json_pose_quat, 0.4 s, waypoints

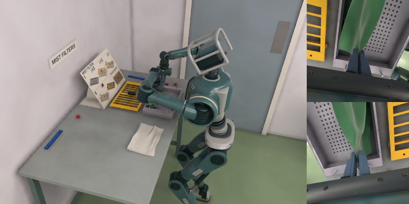R 380 -293 100, 1 12 -99, 100 -1 1, 7. L 382 -101 94, 0 -11 -99, -100 1 0, 4. Base. Camera -23 1451 1171, 21 -79 -57, -96 -27 2
{"right": {"position": [0.380, -0.293, 0.100], "rotation": [0.040, -0.710, -0.702, -0.044], "gripper": 0.007}, "left": {"position": [0.382, -0.101, 0.094], "rotation": [0.041, 0.704, -0.708, 0.040], "gripper": 0.004}, "base": [0.000, 0.000, 0.000]}

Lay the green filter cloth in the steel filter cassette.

{"right": {"position": [0.333, -0.293, 0.064], "rotation": [0.041, -0.710, -0.702, -0.043]}, "left": {"position": [0.335, -0.101, 0.059], "rotation": [0.042, 0.704, -0.708, 0.039], "gripper": 0.000}}
